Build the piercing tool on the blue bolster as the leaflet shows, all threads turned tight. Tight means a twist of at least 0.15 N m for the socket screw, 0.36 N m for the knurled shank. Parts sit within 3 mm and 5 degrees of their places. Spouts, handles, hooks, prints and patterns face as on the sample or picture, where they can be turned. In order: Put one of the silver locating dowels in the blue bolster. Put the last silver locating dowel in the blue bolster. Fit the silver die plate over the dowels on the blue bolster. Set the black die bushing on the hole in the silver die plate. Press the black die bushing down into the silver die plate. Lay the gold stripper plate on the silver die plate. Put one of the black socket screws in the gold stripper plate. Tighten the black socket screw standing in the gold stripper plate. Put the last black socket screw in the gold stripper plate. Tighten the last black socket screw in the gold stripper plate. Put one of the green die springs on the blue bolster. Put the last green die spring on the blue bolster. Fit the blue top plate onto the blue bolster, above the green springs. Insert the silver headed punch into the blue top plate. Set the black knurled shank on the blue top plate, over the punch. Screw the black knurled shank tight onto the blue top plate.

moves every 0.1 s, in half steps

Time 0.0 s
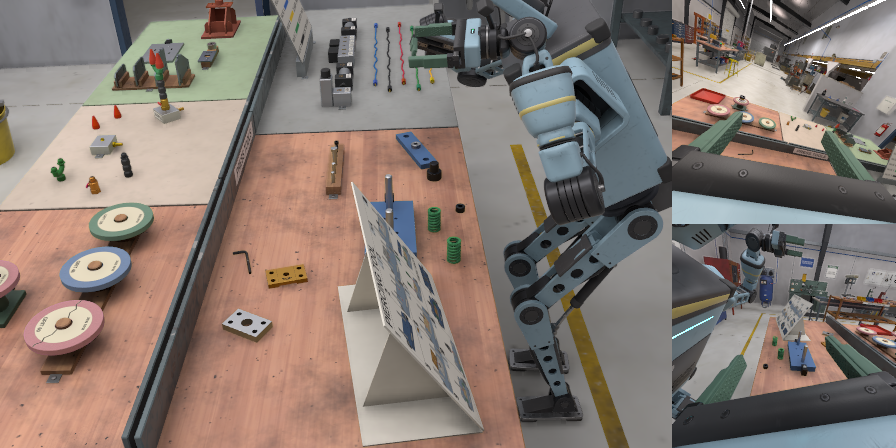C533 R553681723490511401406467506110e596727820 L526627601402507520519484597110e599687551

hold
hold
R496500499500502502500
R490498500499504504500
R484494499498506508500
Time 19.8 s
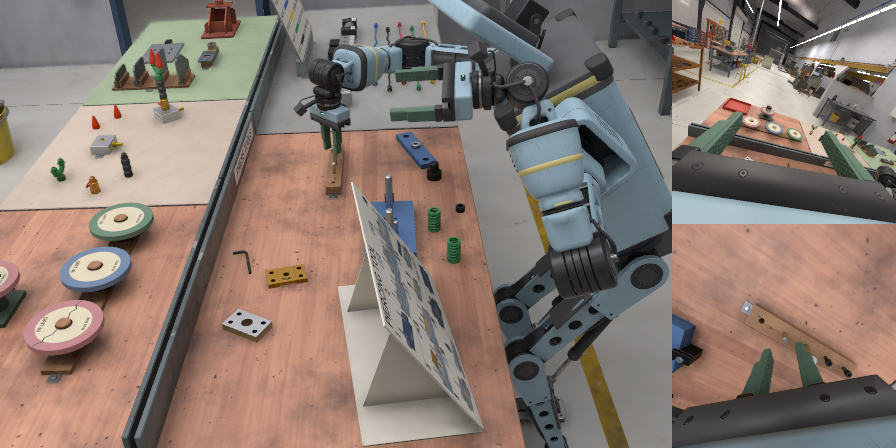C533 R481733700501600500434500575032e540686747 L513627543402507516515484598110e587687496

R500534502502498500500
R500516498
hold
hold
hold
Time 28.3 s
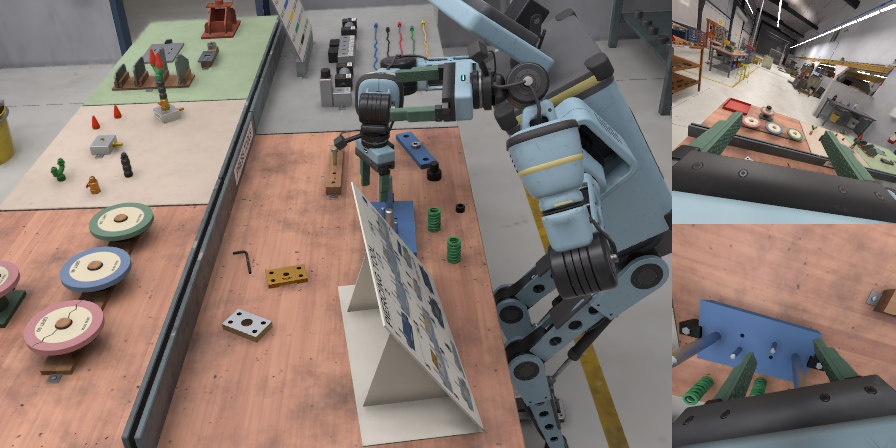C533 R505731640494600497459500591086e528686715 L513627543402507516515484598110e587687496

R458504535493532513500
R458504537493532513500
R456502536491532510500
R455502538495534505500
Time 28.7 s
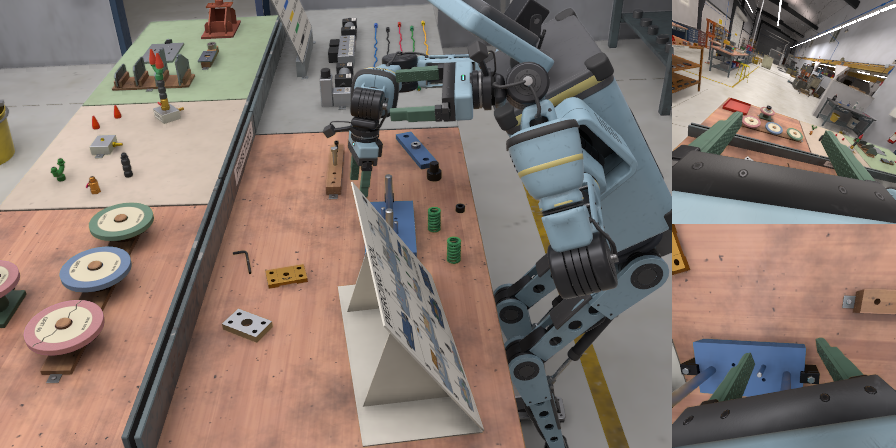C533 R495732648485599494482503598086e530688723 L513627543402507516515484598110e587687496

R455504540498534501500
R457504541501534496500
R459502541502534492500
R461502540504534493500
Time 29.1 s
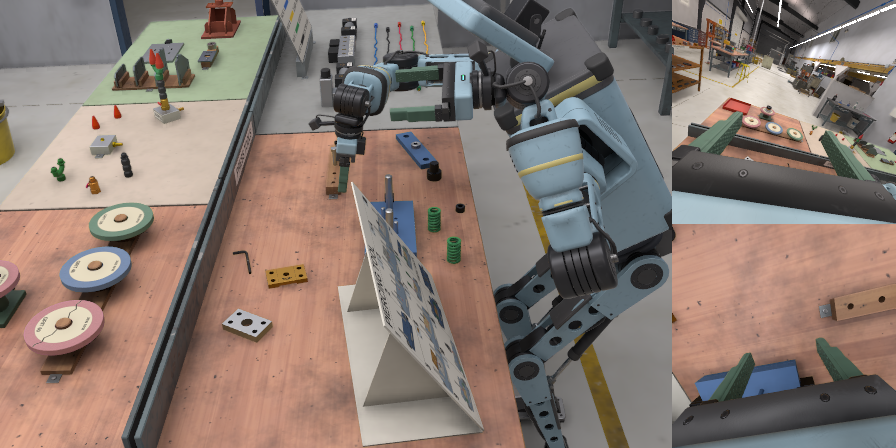C533 R486733657486599498509504600086e530688725 L513627543402507516515484598110e587687496

R463502540504532493500
R467502535503528495500
R470502530503526497500
R479502519502518499500
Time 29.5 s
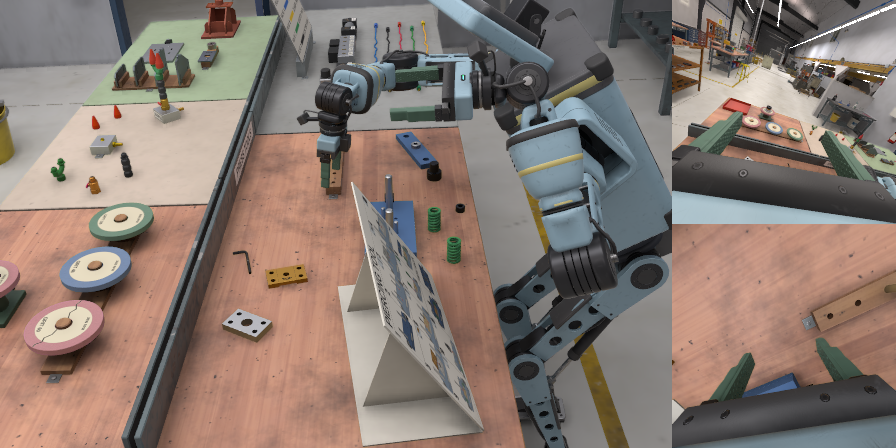C533 R479733665490599503531500595086e530687724 L513627543402507516515484598110e587687496

R487500511502510500500
R495500505
R498500501
hold
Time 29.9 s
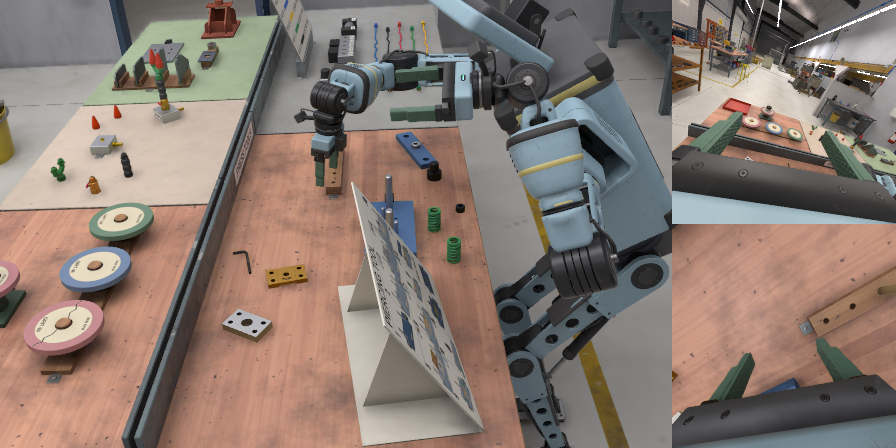C533 R477733667490599504535499594086e530687724 L513627543402507516515484598110e587687496

hold
hold
B502503503
B505508509
B509513516
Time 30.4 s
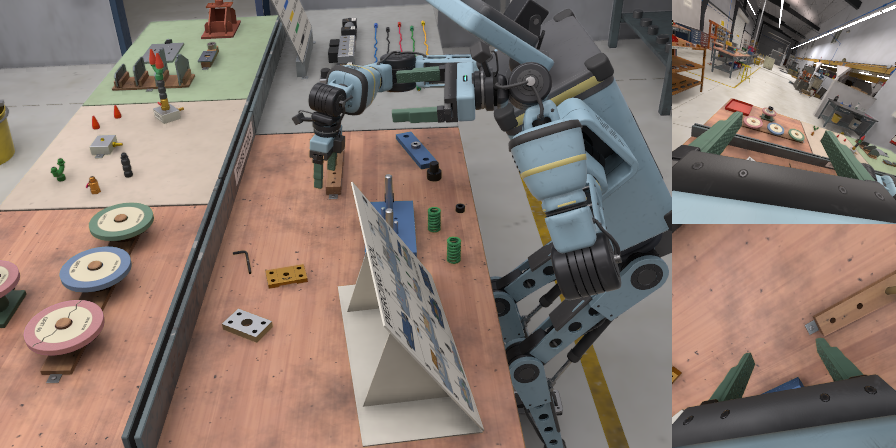C533 R475733662490599504533500594086e528687721 L513627539401507514513484598110e588687494

B513518523
B516523529
B518528533
B520531537
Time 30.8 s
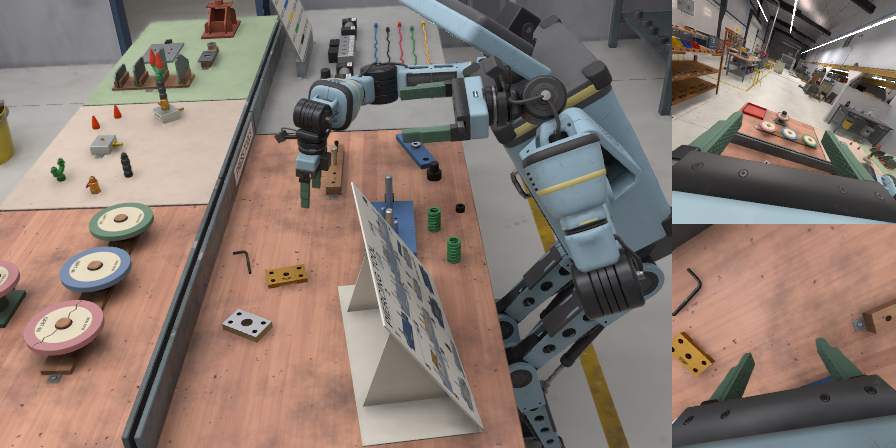C533 R466733638490599503525500597086e514687704 L515627519400507505504484599110e593687482

B522534541
B523536543
B524537544
B524537545
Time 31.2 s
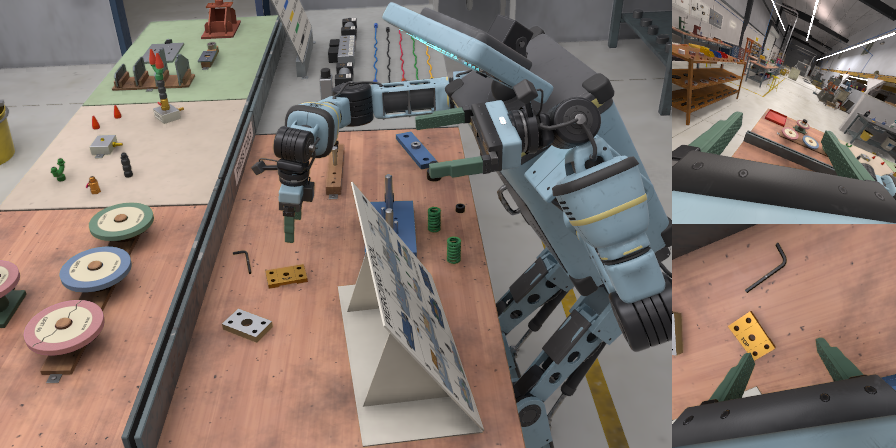C533 R457733601490599502512499599086e497687674 L521627490401507492491484598110e603687464

B524536544
B523535542
B521533539
B519530536
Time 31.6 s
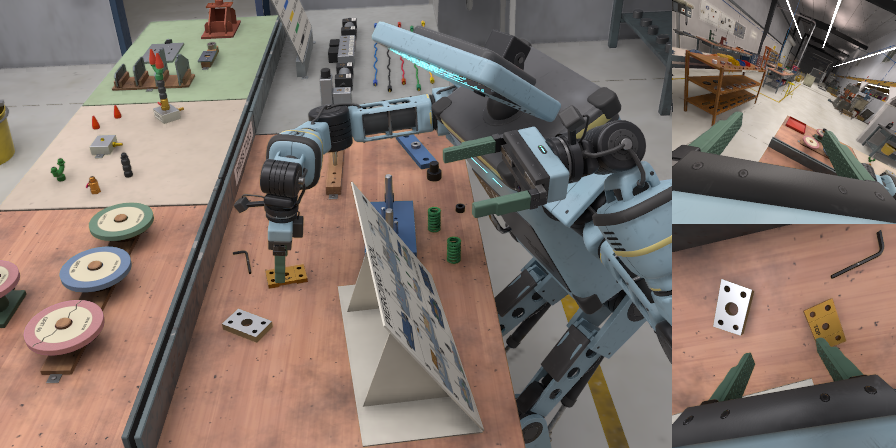C533 R453734565490599501499499600086e483687642 L531627463402508480479483596110e615687448

B517526532
B514521527
R500500503 B511516520
B508511514
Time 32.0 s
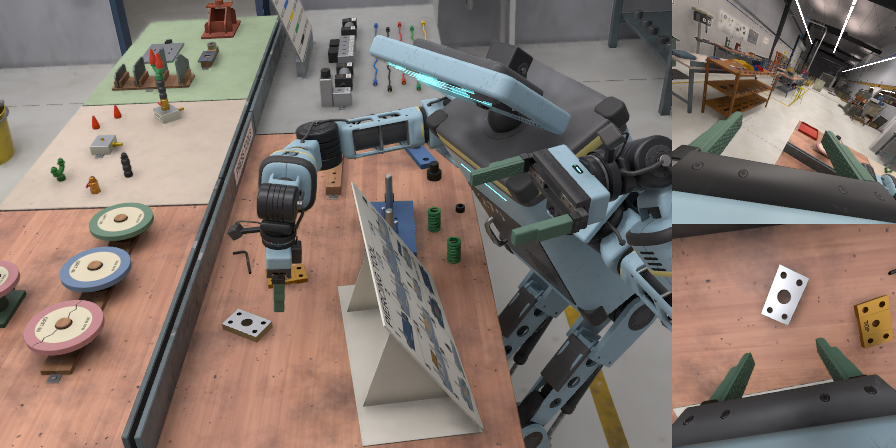C533 R453733544489599500492499600086e476687620 L538627448404507473472483594110e625687438

B504506507
hold
hold
hold
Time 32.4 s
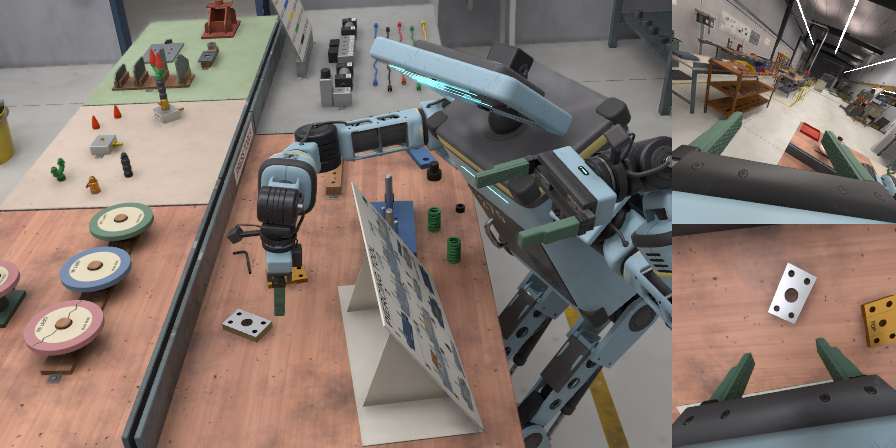C533 R453733543489599500491499600086e476687617 L539627447404507472471484594110e626687437

hold
hold
hold
hold
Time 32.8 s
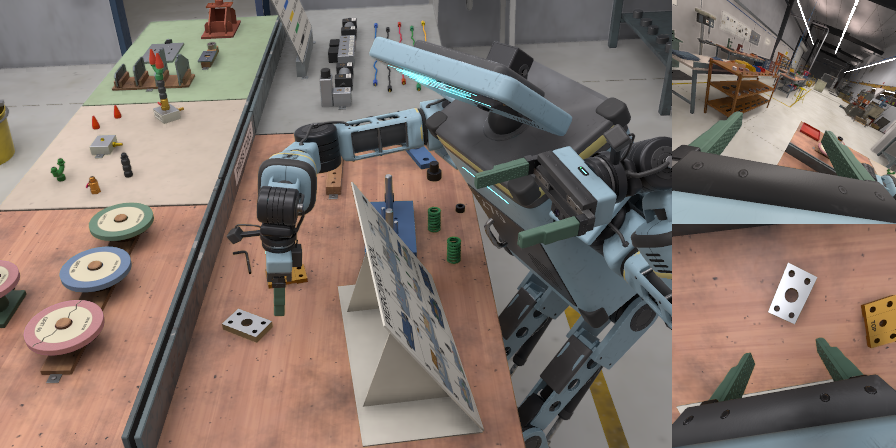C533 R453733543489599500491499600086e476687617 L539627447404507472471484594110e626687437

R492506504500508500500
R483512504500516503500
R472520508500526503500
R464524509500534503500
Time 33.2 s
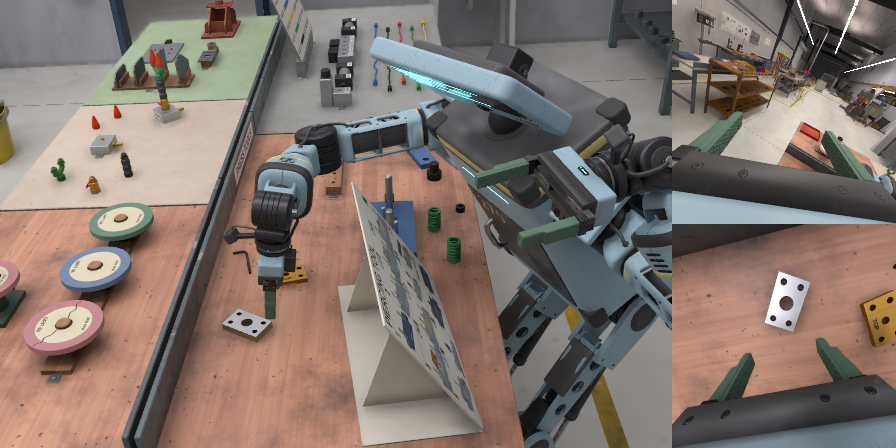C533 R448737544488599501506499600086e476688617 L539627447404507472471484594110e626687437

R461526512502538504500
R461526512502538504500
R461526512502538504500
R461526512502538504500
